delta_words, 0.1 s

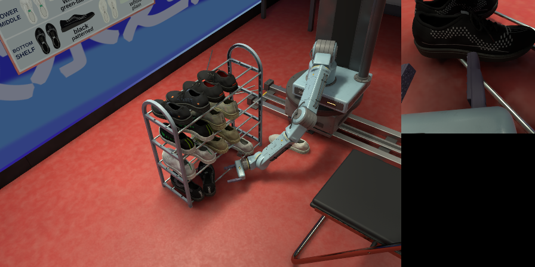R -17 1496 1344, -98 8 -16, -17 -19 97, 72. Base. Camera 1593, -7 67 74, 99 10 0

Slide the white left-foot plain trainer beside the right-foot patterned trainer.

R right 41 up 7 away 23 tipnear 1 cw 6
